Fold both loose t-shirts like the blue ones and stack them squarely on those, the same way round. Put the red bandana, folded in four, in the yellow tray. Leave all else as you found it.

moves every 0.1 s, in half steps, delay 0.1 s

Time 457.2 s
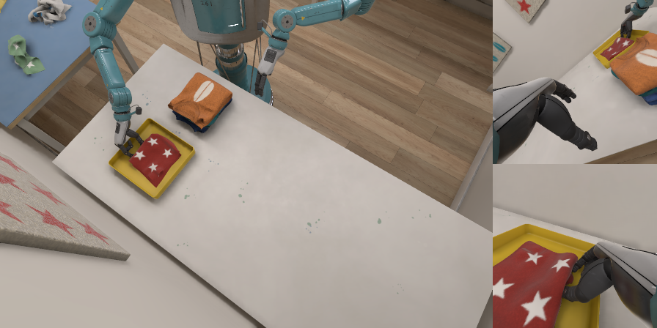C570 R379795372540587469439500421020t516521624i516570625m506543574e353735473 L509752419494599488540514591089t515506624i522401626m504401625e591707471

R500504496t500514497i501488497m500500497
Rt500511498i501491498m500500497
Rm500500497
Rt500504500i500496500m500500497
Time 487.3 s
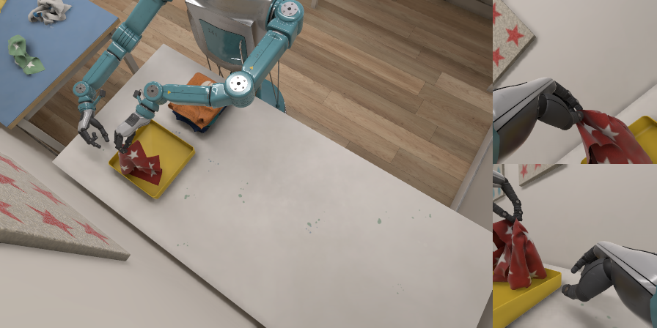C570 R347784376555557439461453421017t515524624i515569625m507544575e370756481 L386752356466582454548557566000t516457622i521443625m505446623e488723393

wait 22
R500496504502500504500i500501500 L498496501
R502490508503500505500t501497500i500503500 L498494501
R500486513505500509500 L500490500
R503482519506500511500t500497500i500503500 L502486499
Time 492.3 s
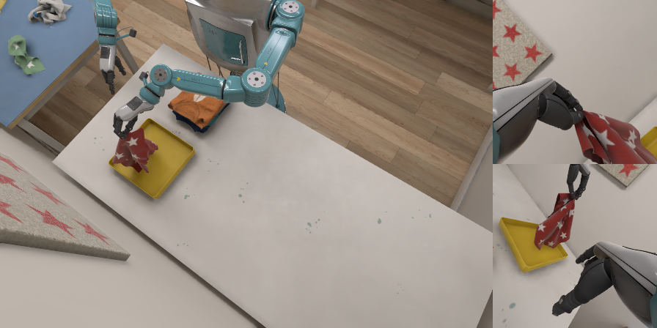C570 R370754427497597478483478404065t515492624i515602625m507544575e351723530 L396728359461582458556557560000t516457622i521443625m505446623e502710385

R507496508
hold
R500500500 L500500500
hold
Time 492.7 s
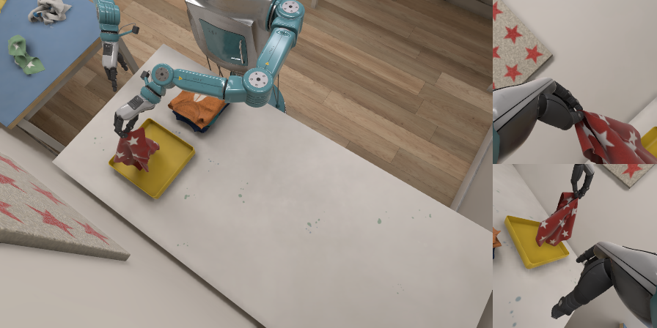C570 R371753429496598480483479404069t515490623i515603625m507544575e351723530 L396727359461582458556557560000t516457622i521443625m505446623e502710385

hold
hold
R500500500
hold
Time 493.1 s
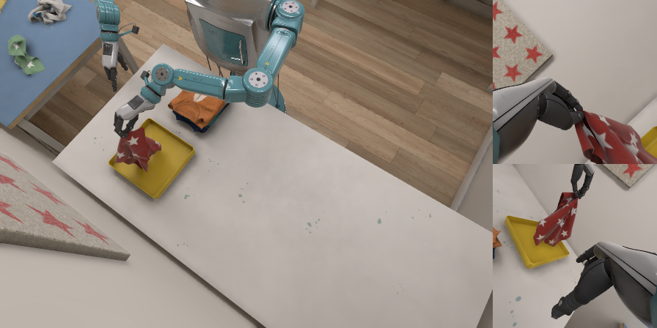C570 R371753429497598480483480404069t515490623i515603625m507544575e351723530 L397727359461582458556557560000t516457622i521443625m505446623e502710385

R502498499
hold
hold
hold
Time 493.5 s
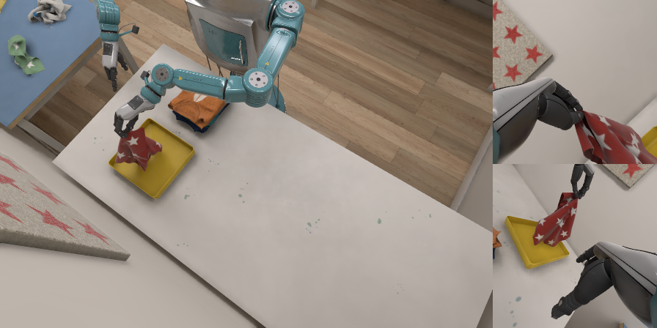C570 R372753429497598480483480404069t515490623i515603625m507544575e351723530 L397727359461582458556557560000t516457622i521443625m505446623e502710385

hold
hold
Ri502501500m499500508
Rt500499500i504502500m498509529
Rt500498500i505502500m498537546
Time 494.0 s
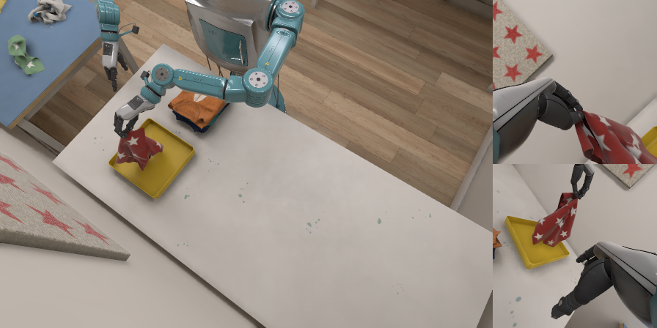C570 R372753429497598480483480404069t515490623i516604625m506543580e351723530 L397727359461582458556557560000t516457622i521443625m505446623e502710385

Ri504502500m498559540
Rm499553520
Rm500527503
Rm500511499
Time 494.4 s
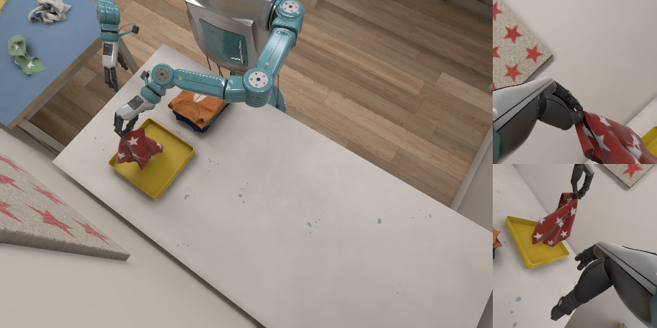C570 R372753429497598480483480404096t515488623i521604625m504601626e351723530 L397727359461582458556557560000t516457622i521443625m505446623e502710385

hold
hold
L500498500
R501488502e502492504 L501486502e496528505
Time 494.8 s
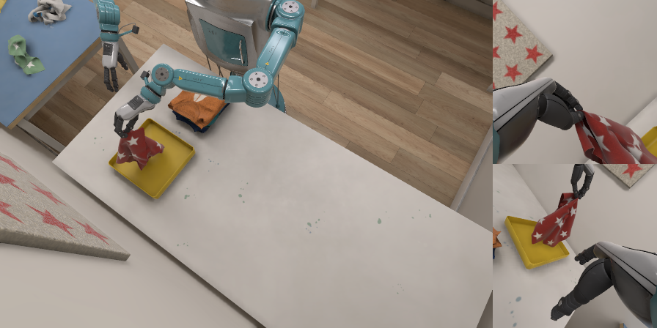C570 R372753429497598480483480404096t515488623i521604625m504607625e351723530 L397727359461582458556557560000t516457622i521443625m505446623e502710385

R501470502498500501500e504484503 L502468504e490548515
R501454502e507480501 L504454503498500501500e484544525
R501448502e507480496 L501448502e479528532
R500450500e506480494 L499450498e476516536
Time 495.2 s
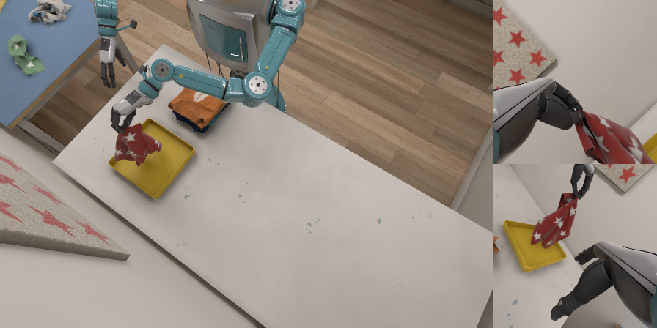C570 R372744429496598479483479404096t515488623i521604625m504607625e352719529 L397718360461582458556558559000t516457622i521443625m505446623e499717390

R499456498e508482493 L499458498e475512538
R499468498e509484495 L499470498e479510541
R500484500e508492498 L499488498500500500500e478516539
R500498500e505502497 Le485518527
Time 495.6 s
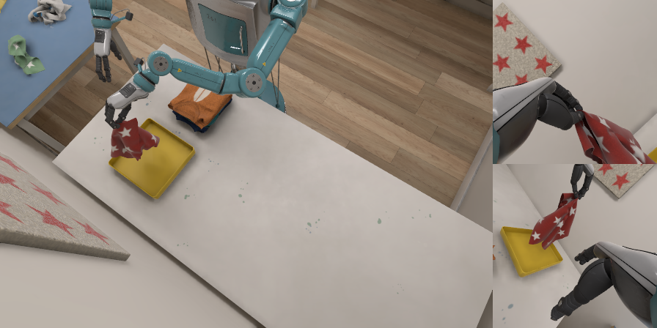C570 R372737429496598479484479404096t515488623i521604625m504607625e354716529 L397711359461582458556557560000t516457622i521443625m505446623e494720398

L499504498
L499500498500498500500
R500496500500500500500 L500496500
hold
